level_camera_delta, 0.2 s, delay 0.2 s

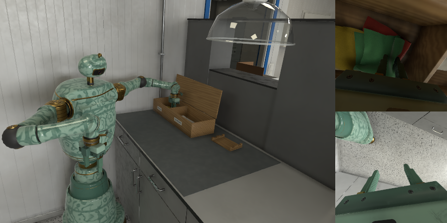R -299 604 892, 0 100 0, 87 1 -49, 68. L 84 690 1925, 0 100 0, 49 0 -87, 20. Base. Camera 1644, 2 34 94, 100 -5 0

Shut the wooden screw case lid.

R500500500 L502499496500500500516 B500500500
